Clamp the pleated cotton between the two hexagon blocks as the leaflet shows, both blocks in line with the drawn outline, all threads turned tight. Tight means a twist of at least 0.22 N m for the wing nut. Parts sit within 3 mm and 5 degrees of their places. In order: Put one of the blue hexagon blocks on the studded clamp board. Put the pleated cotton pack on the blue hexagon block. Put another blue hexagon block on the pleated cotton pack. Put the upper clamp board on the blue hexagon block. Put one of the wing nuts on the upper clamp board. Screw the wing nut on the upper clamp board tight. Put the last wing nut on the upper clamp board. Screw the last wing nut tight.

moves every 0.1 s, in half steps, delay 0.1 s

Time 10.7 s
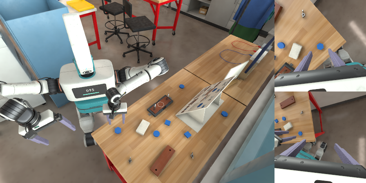C548 R419675329524597510413526457128e342630360 L481712367500600500401500490072e541630410

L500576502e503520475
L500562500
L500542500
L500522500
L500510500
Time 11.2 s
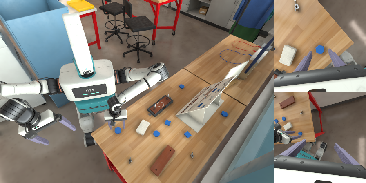C548 R419675329524597510413526457128e341630360 L481727367500600500401500490072e541634405

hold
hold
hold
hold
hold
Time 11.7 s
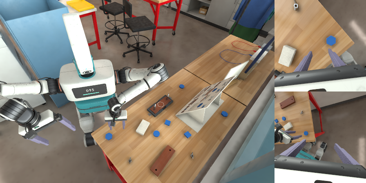C548 R419675329524597510413526457128e341630360 L481727367500600500401500490072e541634404

hold
L484500488500504500500
L468500472500508500500
L448500456500510500500
L439504450500512500500e440498443
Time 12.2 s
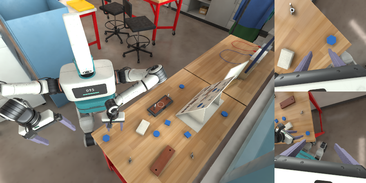C548 R419675329524597510413526457128e342630360 L474727362500600500400500495072e535634398

L455518464
L478530483500504500500
L495532495
L500528498
L500518500
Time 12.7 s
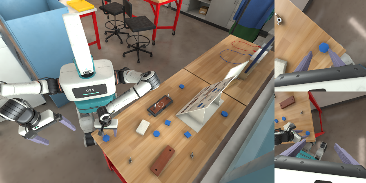C548 R419675329524597510413526457128e342630360 L468733357500600500400500499072e528636390

hold
R500502500 L502510502500500500460
L502508502502500500460
L502508502502500498460
hold
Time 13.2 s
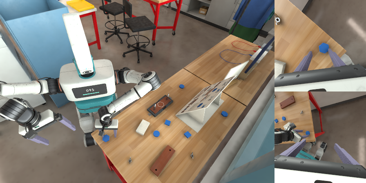C548 R419675329524597510413526457128e341630360 L468734357499600500400499499071e529637390

hold
L504508503502500498460
L504510503502500498467
hold
hold
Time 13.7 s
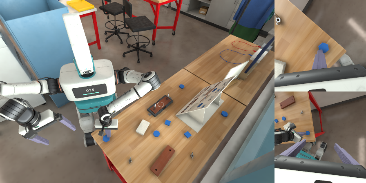C548 R419675329524597510413526457128e341630360 L468733357499600500400499499000e529637390

hold
hold
hold
L502498502
L500486502502500500540
L496476497500498500540
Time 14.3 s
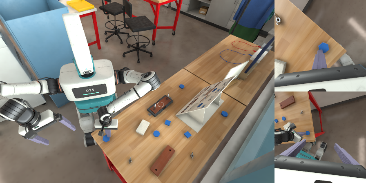C548 R419675329524597510413526457128e341630360 L468732357500600501400500499000e529636390

L491474489500498500540
L484482484500496500540
L482490484500496500537
L484496486e479494491
L489498489500498500500
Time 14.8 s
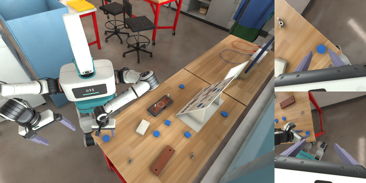C548 R419675329524597510413526457128e341630360 L464728353500600500400500496071e525635389

hold
hold
hold
hold
hold
L500516500
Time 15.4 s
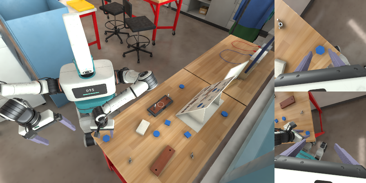C548 R419675329524597510413526457128e341630360 L463728353500600500400500496071e524635388

L500532500500502500500
L500534502
L500524500
L500512500
hold
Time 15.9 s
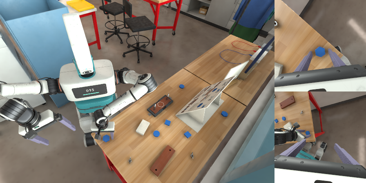C548 R419675329524597510413526457128e341630360 L463734353500600501400500496071e524637386

hold
L500500500500500500460
L500500500500500500460
L500500500500500500460
hold
L500500500500500500460
L500500500500500500460
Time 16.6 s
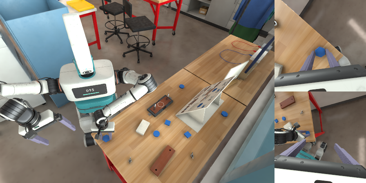C548 R419675329524597510413526457128e341630360 L463735353500600500400500496042e524637386

L500500500500500500490
L500500500500500500490
L500500500500500500490
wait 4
R500496500 L500498500
R500486500e501482504 L500488500e498484500
R500472500e501466504 L500472500e498468500
R500460500e500458502 L500460502e500458500
R500452500e502456500 L500452500e500456502
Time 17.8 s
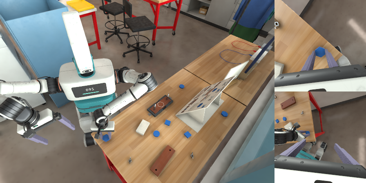C548 R419670329524597510413526457128e342624361 L463730353500600500400500496042e524632386

R500448500e502456500 L500448500e501454504
R500452502e502456500 L500450500e500456502
R500458502e500458500 L500456500e500458500
R500460500e500458500 L500460500e500460500
R500460498e500460500 L500462500e500460500
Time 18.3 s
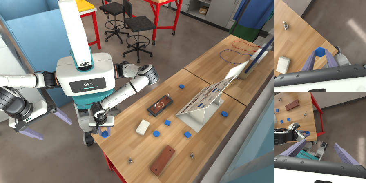C548 R419657329524597510413526457128e342612361 L463717353500600500400500496042e524620387

R500460500e500460500 L500462500e500460500
R500460500e500460500 L500460500e500460500
R500462500e500460500 L500460500e500460500
R500462500e500460500 L500460500e500460500
R500462500e498460500 L500462500e500460500
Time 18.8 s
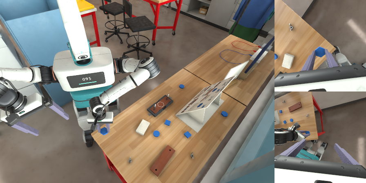C548 R419646329524597510413526457128e342601361 L463706353500600501400500496042e524609387

R500470500e496462499 L500470500e499462496
R500482500e496474499 L500482500e497474496
Le500490498
L500500500
hold
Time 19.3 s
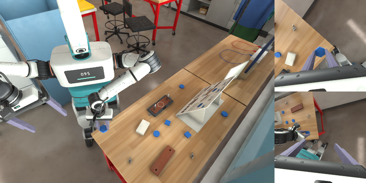C548 R419641329524597510413526457128e341596361 L463701353500600501400500496042e524603386

hold
L521500507
L544500514500498500500
L571500521500496500500
L592500526500496500500e570502559
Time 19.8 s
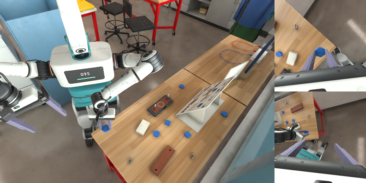C548 R419641329524597510413526457128e341596361 L470701355500600500400500495042e532604391

L603502529500496500500e576506571
L603502531500496498500e574518573
R500500500 L603502531502496498500e578538574
L603500533502496498500e579556580
L603502535502494498500e574566585
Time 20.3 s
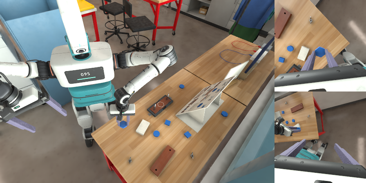C548 R419641329524597510414526457128e341596361 L497701362499600500400499492042e554612412

L602502537e562572589
L600500543502496498500
L597500550502496498500
L590500557500496498500
L587500565500494498500
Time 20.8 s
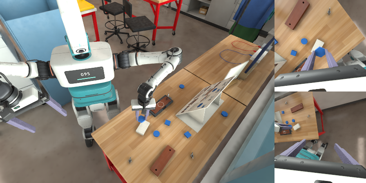C548 R419641329524597510413526457128e341596361 L524702374499600500401499488042e567630440

L582498572502494498500
L579498576
L575498581504496497500
L573498581502494498500
L571502581e464558581
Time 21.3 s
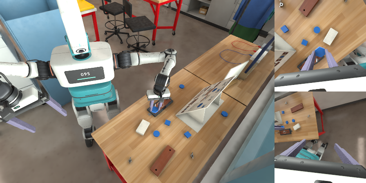C548 R419641329524597510414526457128e341596361 L546702394499600499401499483042e563653468

L567510584502496498500e458536580
L553530584504494497500e454516581
L537552580502494498500e447498586
L519570570502496498500e446484582
L508576559502496498500e452486563
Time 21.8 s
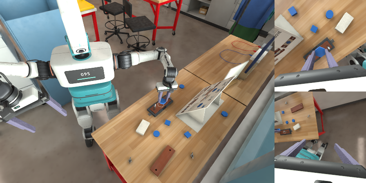C548 R419641329524597510413526457128e342596361 L559710415499600500402499479042e550657491

L501564538
L500544516
L501524504
L500512502
hold
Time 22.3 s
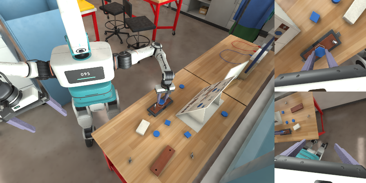C548 R419641329524597510413526457128e341596361 L560723422500600500403500477042e546655496

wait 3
L500500500
hold
hold
L502514498
L502526498
L502526498
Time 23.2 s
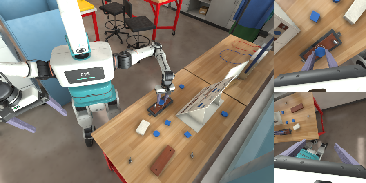C548 R419641329524597510413526457128e341596361 L560726422500600500403500477042e546655496

L502518500
L500510500
L498504500500500500515
L500500500
hold
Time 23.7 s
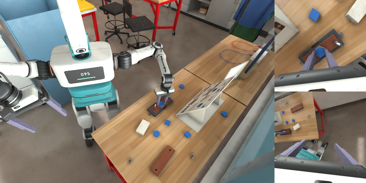C548 R419641329524597510413526457128e341596361 L560729422500600500403500477042e547655495

hold
hold
hold
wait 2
L500480500e496510503
L498458500
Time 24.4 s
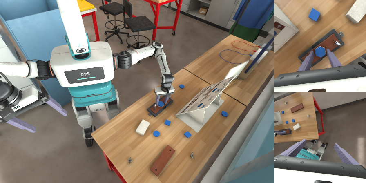C548 R419641329524597510413526457128e341596361 L560728422500600501403500477057e546655495

L495432495498502500500
L490416485500506500528
L475420465500516500500e532494466
L461436447502524502500e548494447
L449466432502530502500
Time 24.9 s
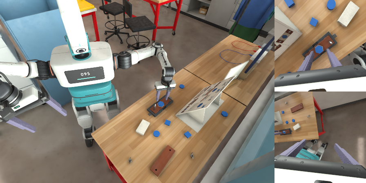C548 R419641329524597510413526457128e342596361 L556710417500600499401500485076e552655489

L443494423500532500500
L441514419500534500500
L441522419500536502500
L441526419498536502500
L441526419498534500500
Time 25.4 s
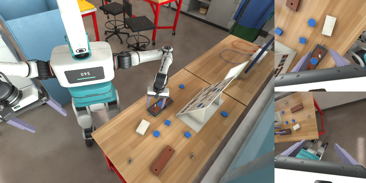C548 R419641329524597510413526457128e341596361 L541710396500600501401500517085e565646464

L441526419498534500500
L443528421498534502500
L451544434498528502500
L463556448498522500500e498496424
L480552470498512500500e498500456
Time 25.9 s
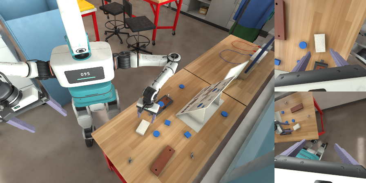C548 R419641329524597510413526457128e341596361 L526720377500600501411500545085e568642435

L494540487498504500500
L499524496
L500510500498500500500
L500504500
hold
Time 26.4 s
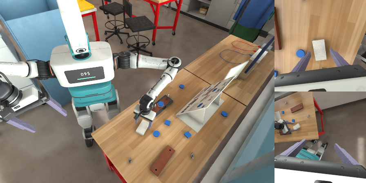C548 R419641329524597510413526457128e341596361 L524727374500600500412500548085e567643433

hold
hold
hold
L502510498
L504522497
L504528499
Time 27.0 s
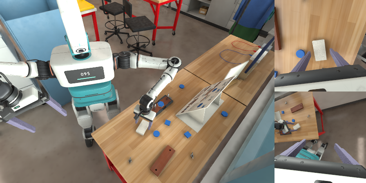C548 R419641329524597510413526457128e341596361 L524729374500600500412500548085e567643432

L502528498
L500522498
L500514500
L500508500
hold
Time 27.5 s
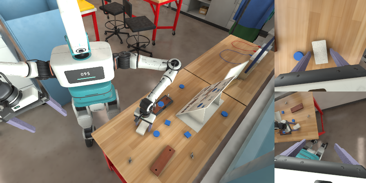C548 R419641329524597510413526457128e341596361 L524735373500600500412500548085e567645431

hold
L500500500500500500460
L500500502500500500460
L500500502500500500460
L500500500
L500500500500500500460
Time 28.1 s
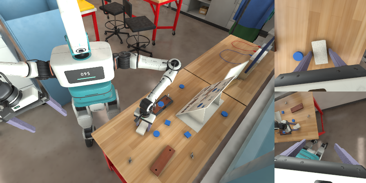C548 R419641329524597510413526457128e341596361 L524735374500600500412500548056e567645431

L500500500500500500460
L500500500500500500490
L500500500500500500490
L500500500500500500490
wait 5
L500478500
L502454502
L507428509500502500500
L513412521500504500500
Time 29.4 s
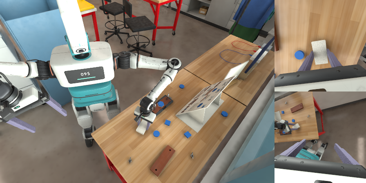C548 R419641329524597510413526457128e341596361 L525728374500600500412500548056e567643435

L525412537500508500500
L537422552502510500500
L547436566502512500500
L554450576502514500500
L557462579502514500500
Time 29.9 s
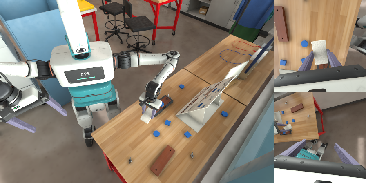C548 R419641329524597510413526457128e341596361 L534707387500600499417501556056e566644458

L559468581502514500500e469538599
L559470583502514500500e464544592
L559474583502516500500e459536584
L560488585502516498500e451514585
L557506583502514498500e445492586
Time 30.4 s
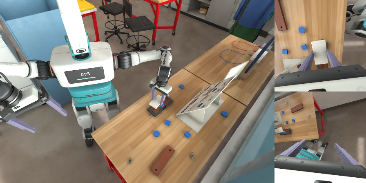C548 R419641329524597510413526457128e341596361 L550699409499600499426500567056e556652484

L547534566502512498500e449482571
L534558546502508500500
L520576526502504500500
L510580513500502498500
L504564503e493504507
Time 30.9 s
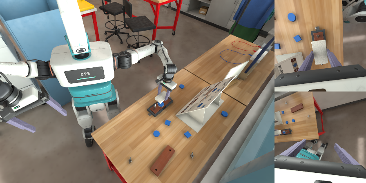C548 R419641329524597510413526457128e341596361 L560713422500600500431499573056e547649496

L500542500
L500524500
L500512500
hold
hold
